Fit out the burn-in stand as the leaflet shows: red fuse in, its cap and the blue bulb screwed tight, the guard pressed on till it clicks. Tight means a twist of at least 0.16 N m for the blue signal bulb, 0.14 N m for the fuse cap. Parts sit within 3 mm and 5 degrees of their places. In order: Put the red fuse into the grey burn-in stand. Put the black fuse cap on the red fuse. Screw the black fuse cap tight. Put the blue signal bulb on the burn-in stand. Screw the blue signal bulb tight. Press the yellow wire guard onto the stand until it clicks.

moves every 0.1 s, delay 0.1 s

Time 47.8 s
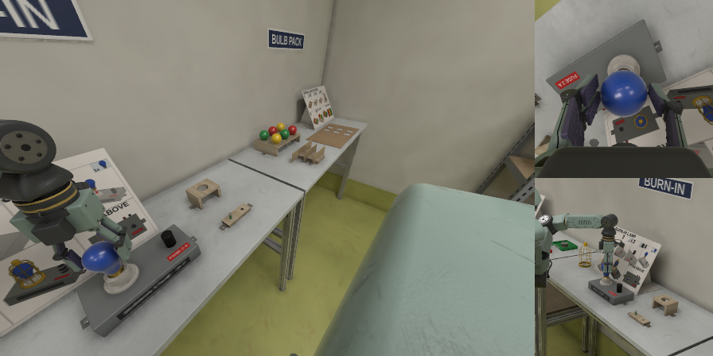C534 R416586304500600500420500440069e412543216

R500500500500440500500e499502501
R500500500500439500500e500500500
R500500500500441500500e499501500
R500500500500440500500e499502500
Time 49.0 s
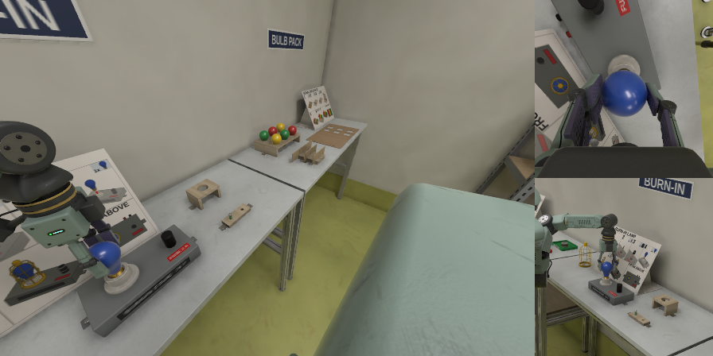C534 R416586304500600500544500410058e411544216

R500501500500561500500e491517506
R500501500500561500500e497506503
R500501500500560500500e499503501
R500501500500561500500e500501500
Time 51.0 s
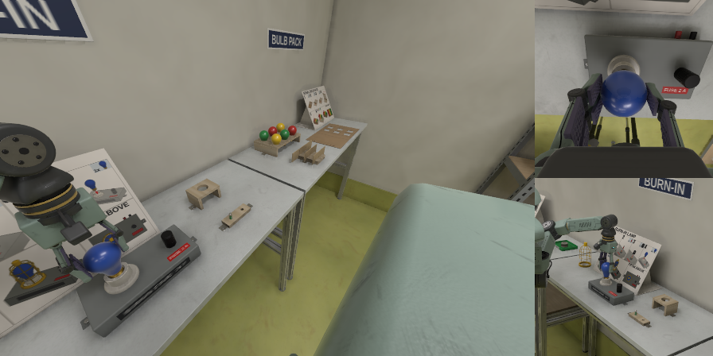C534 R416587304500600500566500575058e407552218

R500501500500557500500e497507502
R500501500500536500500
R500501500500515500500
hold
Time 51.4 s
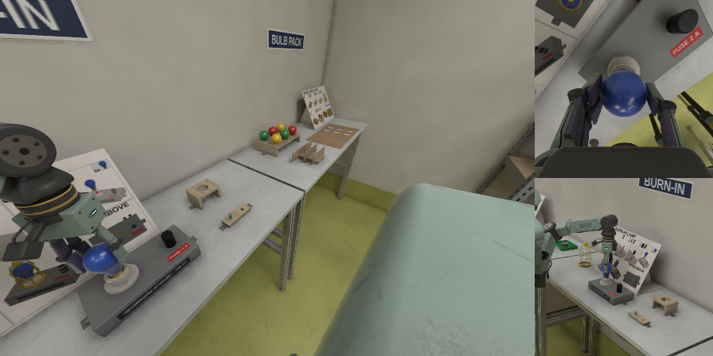C534 R416587304500600500599500512058e406555219

hold
R500501500500499500511
hold
hold
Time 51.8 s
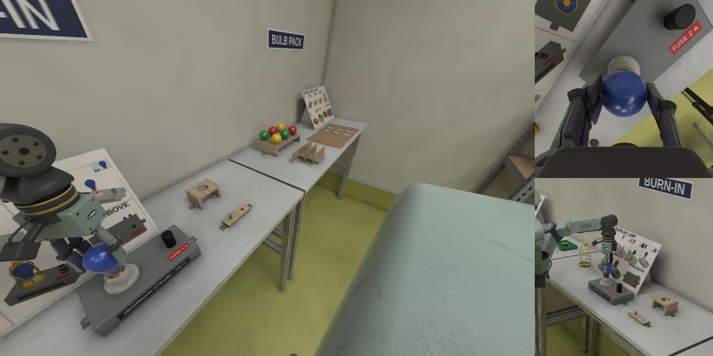C534 R416587304500600500600500509062e406555219

hold
R500500500500496500500
R500500500500476500500
R500500500500454500500
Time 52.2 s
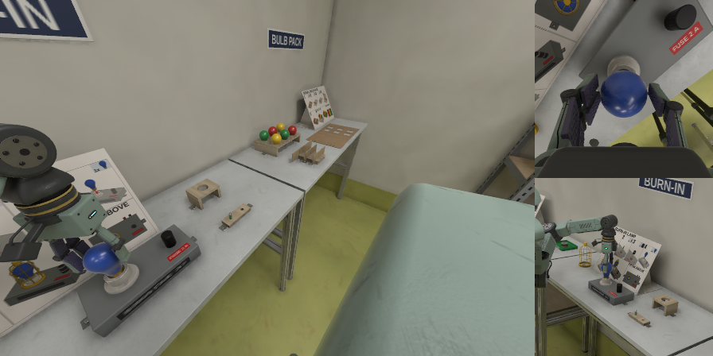C534 R416587304500600500599500511069e406555219

R500499500500443500500e514472490
R500499500500441500500
R500500500501440500500e509484495
R500500500501439500500e502497498
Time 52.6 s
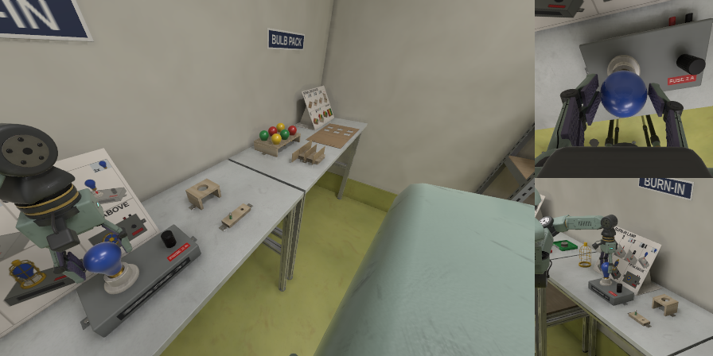C534 R416587304500600500566500575069e411545216

R500500500500439500500e501499499
R499500500500440500500e501499499
R500500500500439500500e499502500
R500500500500439500500e499502500
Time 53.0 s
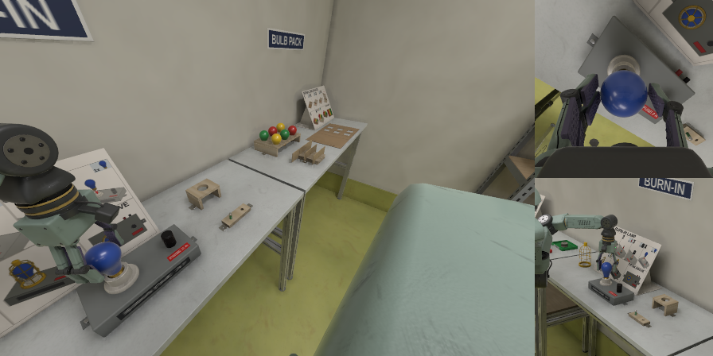C534 R416587304500600500486500599069e412543215

R500500500500439500500e500500500
R500500500500440500500e499502500
R500500500500440500500e499501501
R500500500500440500500e500499500
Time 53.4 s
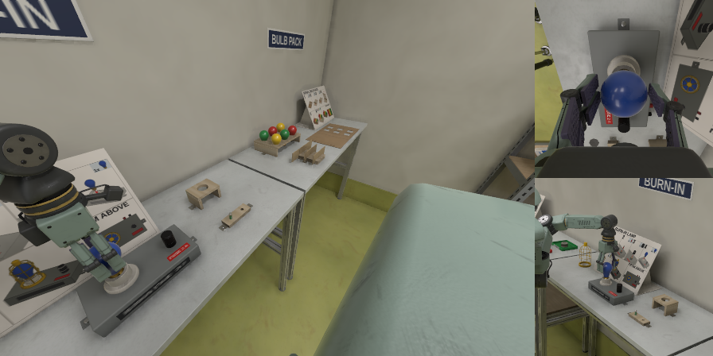C534 R416587304500600500415500552069e411544215

R500500500500439500500e499501501
R500500500500440500500e501498500
R500500500500439500500e502496500
R500500500500440500500e500500500
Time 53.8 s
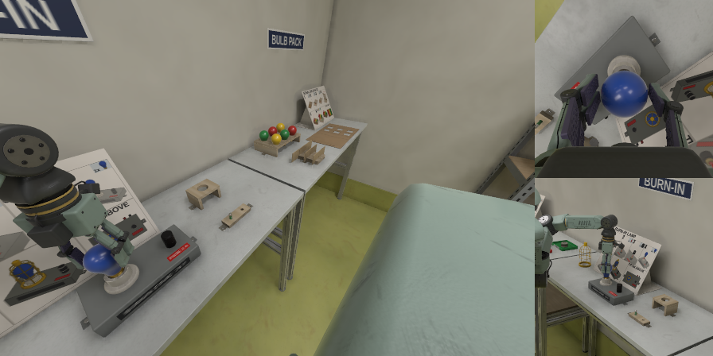C534 R416587304500600500405500469069e411544216

R500500500500441500500e499502500
R500500500500441500500e501499500
R500500500500439500500e500500500
R500500500500438500500e499502501
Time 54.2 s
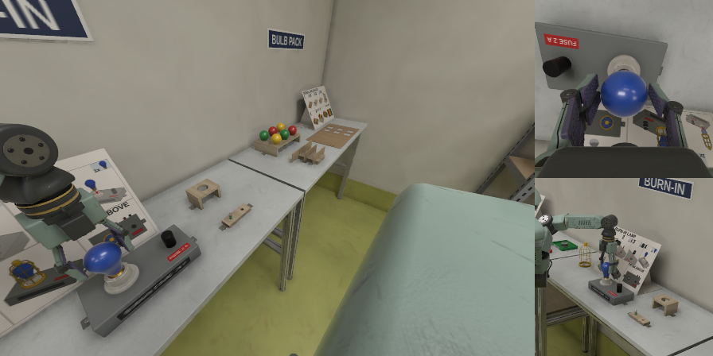C534 R416587304500600500472500404069e412543215

R500500500500440500500e500500500
R500500500500443500486e499502500
R500500500500464500500
hold
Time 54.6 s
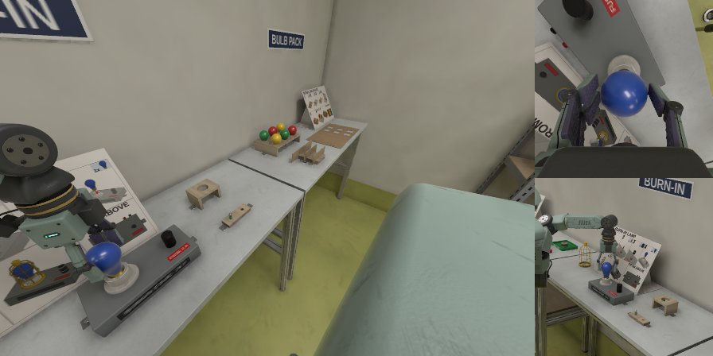C534 R416587304500600500551500414067e411544215

R500500500
R500500500500500500500
hold
R500500500500504500500
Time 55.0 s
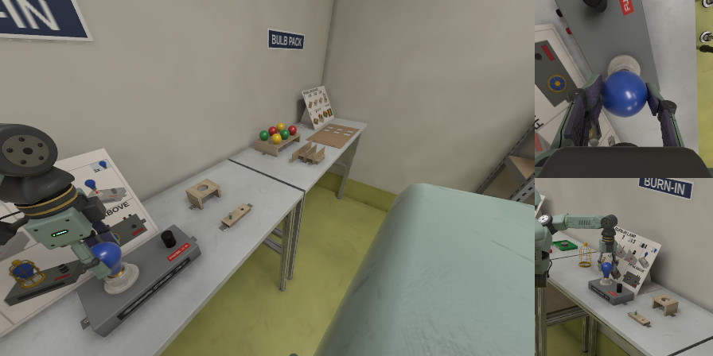C534 R416587304500600500555500417058e412543215

R500500500500524500500e491516504
R500500500500546500500
R500500500500558500500
R500500500500561500500e493514505
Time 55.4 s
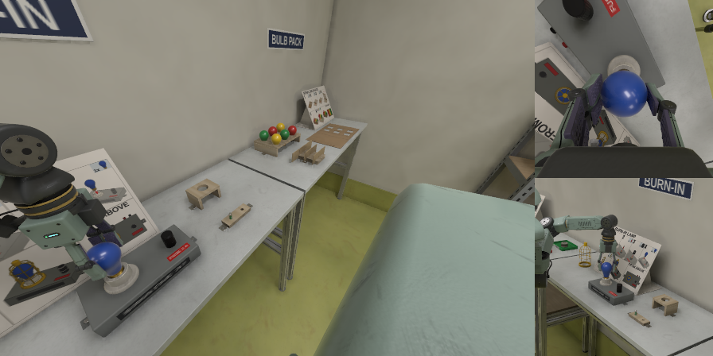C534 R416587304500600500526500403058e409549217

R500500500500561500500e500500500
R500501500500561500500e500500500
R500501500500561500500e500500500
R500501500500561500500e501498500
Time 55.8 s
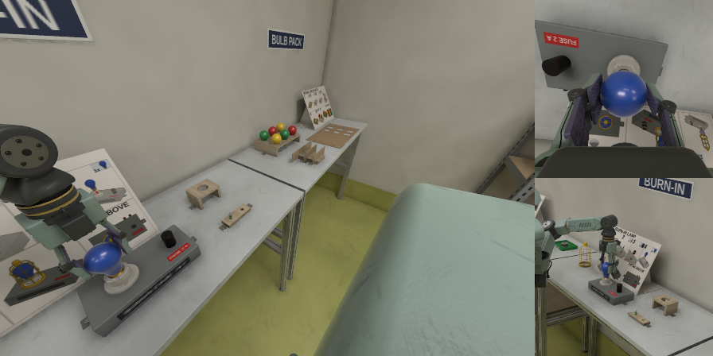C534 R416588304500600500435500424058e407552218

R500501500500561500500e500501501
R500501500500560500500e500500500
R500501500500561500500e501498500
R500501500500560500500e500500500
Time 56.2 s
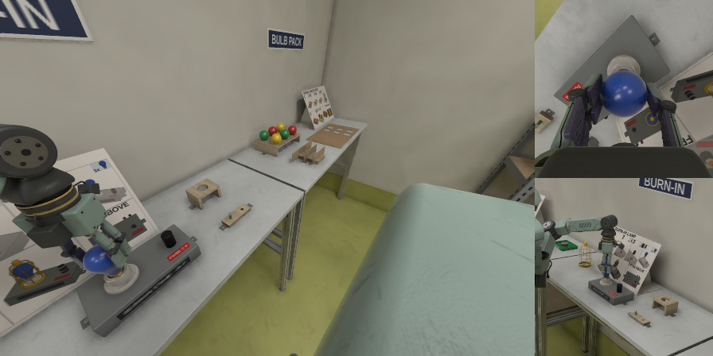C534 R416588304500600500400500490058e407552218

R500501500500561500500e500501501
R500501500500561500500e500500500
R500501500500561501500e500500500
R500501500500561500500e500500500
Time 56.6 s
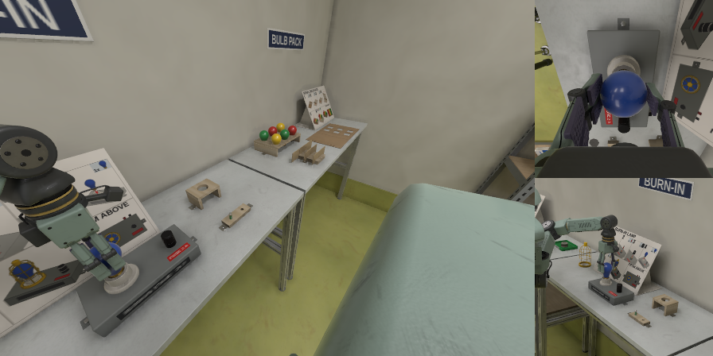C534 R416588304500600500436500577058e407552217

R500501500500560500500e499502501
R500501500500560500500e500500499
R500501500500561500500e500500500
R500501500500560500500e499502500
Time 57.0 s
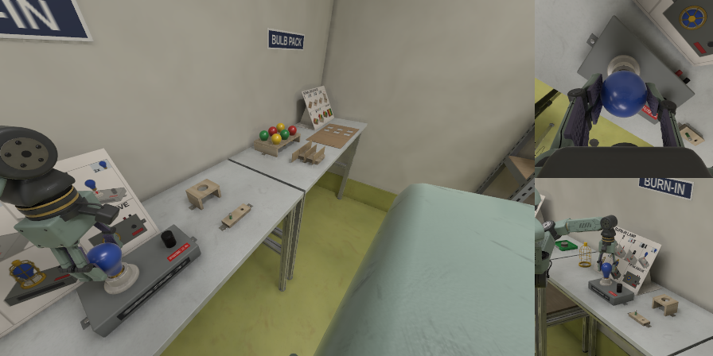C534 R416588304500600500518500598058e407552217

R500501500500560500500e500500500
R500501500500561500500e498505502
R500501500500560500500e499503501
R500501500500557500500e497507501
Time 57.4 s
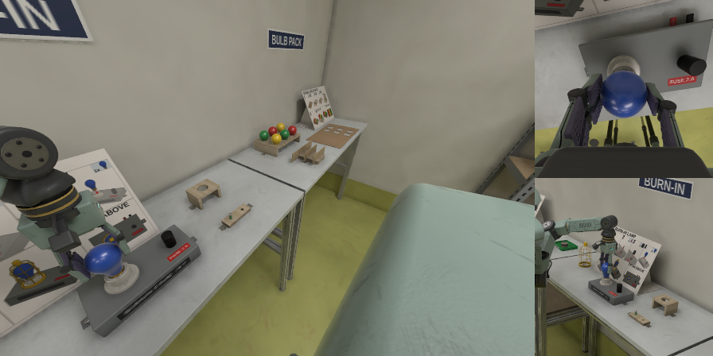C534 R416588304500600500586500551059e406553218

R500500500500537500500
R500500500500517500500
R500500500500505500496
hold
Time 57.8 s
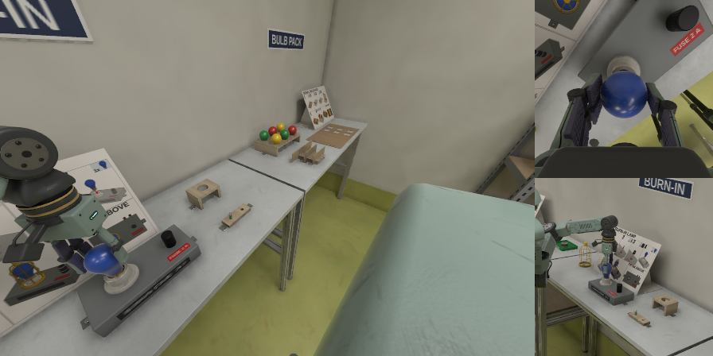C534 R416588304501600500599499511058e406555219

hold
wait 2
R500500500500501500513
hold
hold
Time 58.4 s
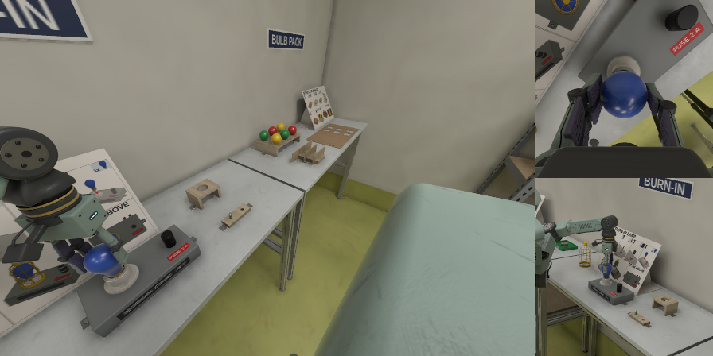C534 R416588304501600500599499511059e406555219

hold
hold
hold
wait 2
R500500500500476500500
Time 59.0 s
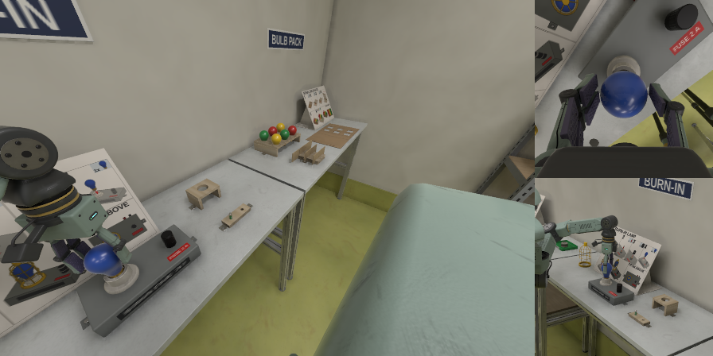C534 R416588304501600500600499510071e406555219

R500500500500452500500
R500500500500440500500e514471490
R500500500500440500500
R500500500500440501500e509484495
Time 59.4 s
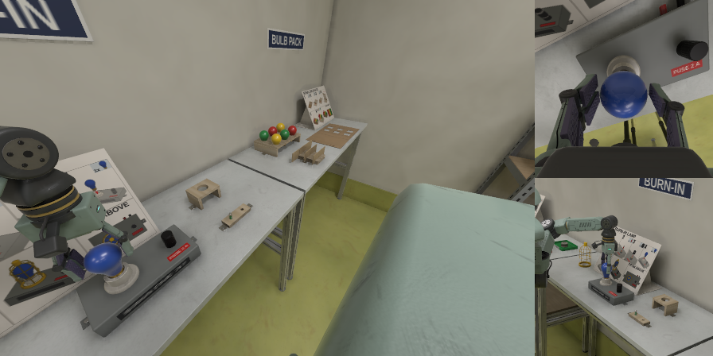C534 R416588304501600500580500559071e409548216

R500500500501443500485e503496498
R500500500501464500500
hold
R500500500500498500500
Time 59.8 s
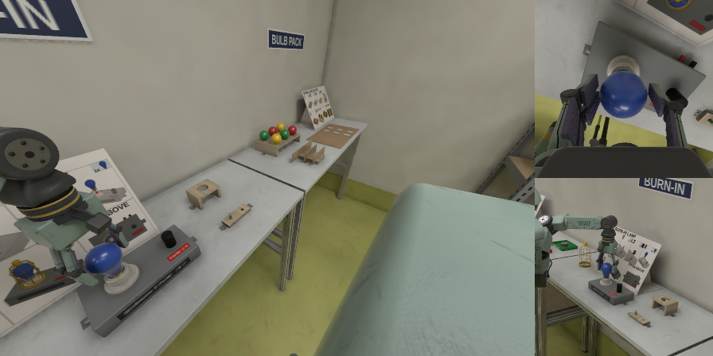C534 R416588304500600500519500598066e412544215

hold
hold
R500500500500504500497
R500500500500524500497
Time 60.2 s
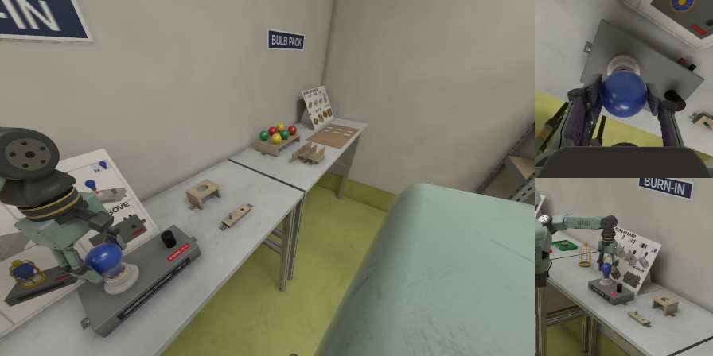C534 R416588304500600500518500598058e411544215

R500500500500547500506
R500501500500561500500
R500501500499564500500e491518508
R500501500499563501500e495510506
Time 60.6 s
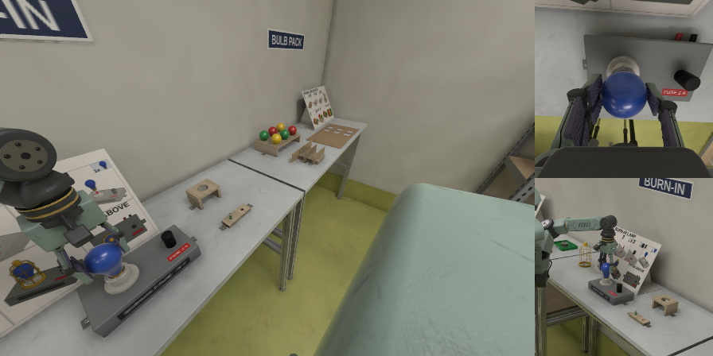C534 R416588304500600501564499577059e407552217

R501500500499559501500
R500500500500539500500
R500500500500517500500
hold
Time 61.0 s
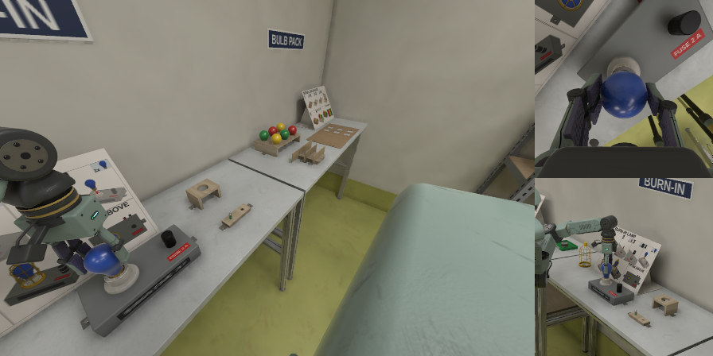C534 R416588304501600501599499514058e405557219

hold
R500500500500502500513
hold
hold
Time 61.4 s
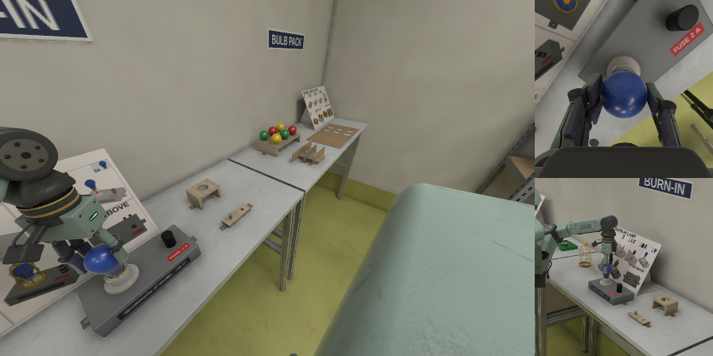C534 R416588304501600500599499510060e405558219

hold
R500498500
R500488500
R499476499500498500500
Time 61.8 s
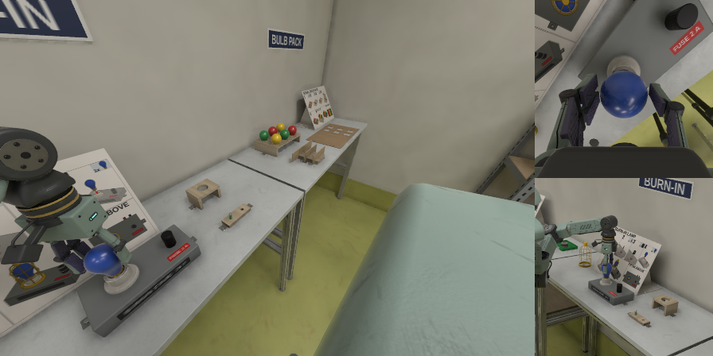C534 R416588304500600500600500509071e405557220

R493465494500487500500
R483461487500475500500e514471489
R469467476500467500500
R458481467500467500477
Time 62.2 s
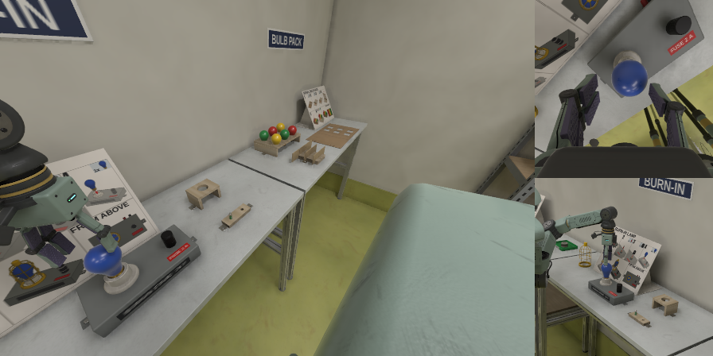C534 R411573300500600500595500532071e410547216

R451490462500467500500
R449494461500467500500
R451496461499467500500e513494478
R451497462499467500500
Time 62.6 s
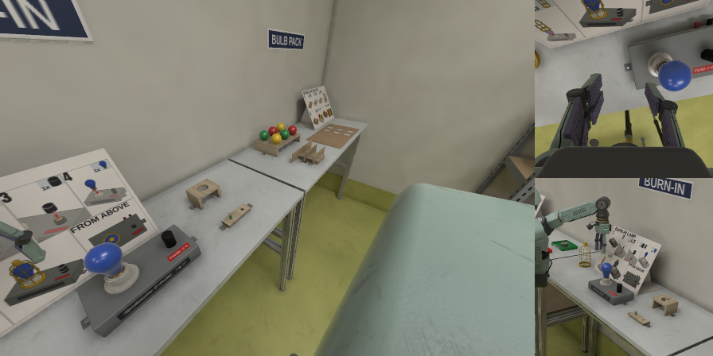C534 R394569287501600501573499568056e413546207

R450498461499467501500
R449499461500467501500
R451500462500468501500
R451501462499467501500
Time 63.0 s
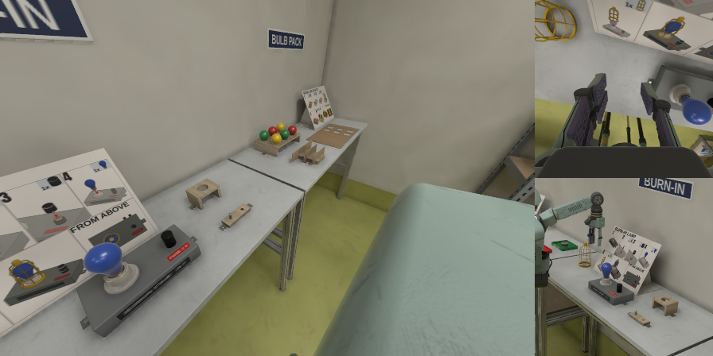C534 R373568271501600501533499594048e417545201

R450503461499467501500
R450505461499467501500
R452509463500467501500
R456512468499468501500
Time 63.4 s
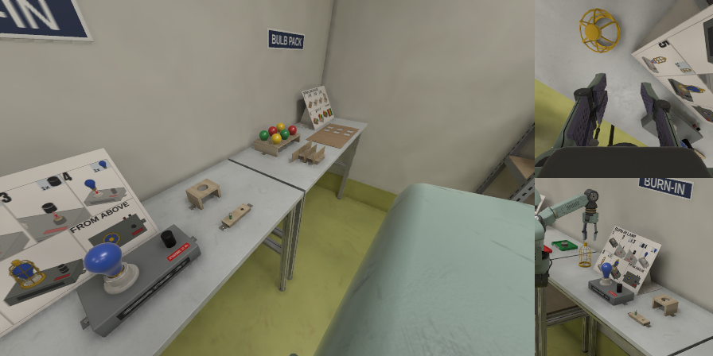C534 R353569255501600501487500599048e416544202

R468515477499471501500
R480516486499476502500
R491511494499486502500
hold
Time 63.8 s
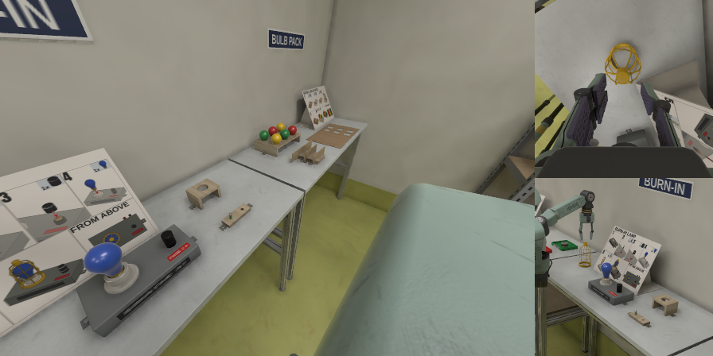C534 R339574244501600500448500585048e414547206

hold
hold
R500506499
R501513499
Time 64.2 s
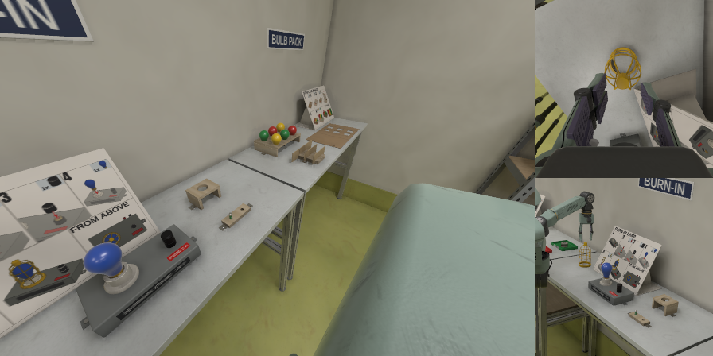C534 R338575244499600500444500583048e414547205

R501517499
R500515500
R500512501
R500508500
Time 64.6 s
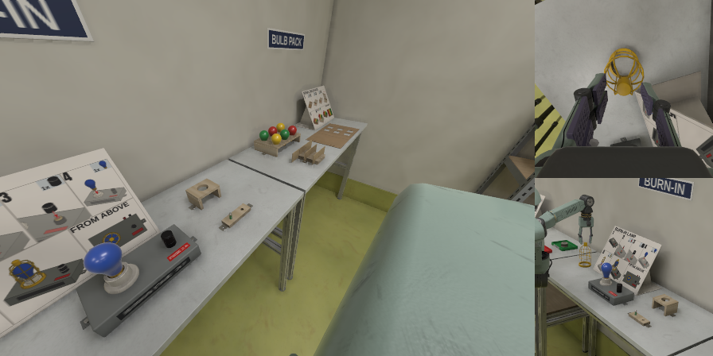C534 R339582243499600500444500583048e414550202

R500505500
hold
hold
hold
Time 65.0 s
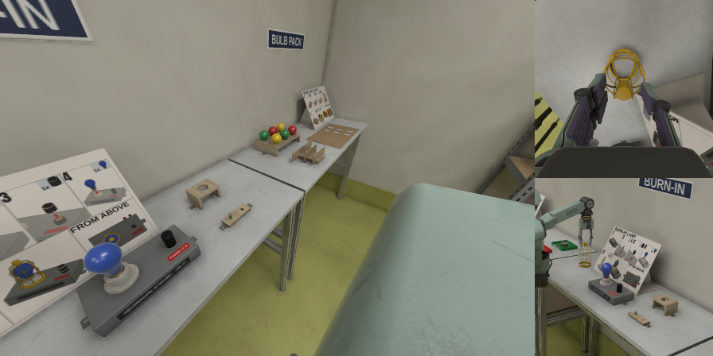C534 R339583244499600500444500583048e414551202

R500500500500500500463
hold
hold
hold
hold
